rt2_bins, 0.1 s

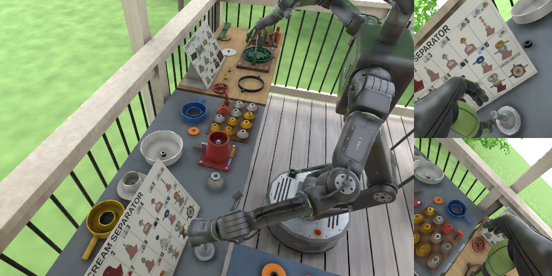R 478 -176 391, -1 0 -100, 96 26 -1, 96, tips 15 -12 123, 21 106 124, 4 106 125, -13 107 122, -28 104 102. L 405 696 132, -1 -1 -100, -100 -9 1, 34, tips 15 -22 124, 24 -71 125, 6 -71 125, -10 -41 66, -21 -39 60. Base. Camera 248 1006 964, 28 -64 -72, -92 -39 -1

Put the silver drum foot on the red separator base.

0 128 128 128 128 128 128 0 128 128 128 128 128 128 128 128 128 128 128 128 128 128 128 128 128 128 128 128 128 172 128 128 128 128 128 128 128 128 128 128 128 128 128 128 128 128 128 128
